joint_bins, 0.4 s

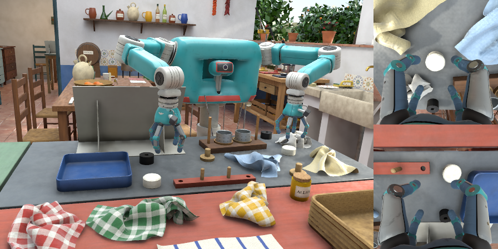R joints 80 57 -87 64 -79 77 -19, 570 -384 119, -1 0 -100, -77 -64 1, 80, tips 0 -47 123, 46 0 123, 0 47 123, -46 0 123. L joints 82 49 -88 103 -92 74 20, 444 176 91, 0 1 -100, 65 -76 -1, 80, tips 0 47 123, 46 0 123, 0 -46 123, -46 0 123. Torso joints 475. Base. Camera 1489 -644 452, -91 32 -26, 32 95 4

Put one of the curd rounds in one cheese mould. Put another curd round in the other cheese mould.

113 105 131 60 133 125 78 162 128 128 128 128 128 128 128 128 128 128 128 128 122 124 125 124 121 123 128 161 128 128 128 128 128 128 128 128 128 128 128 128 128 128 128 128
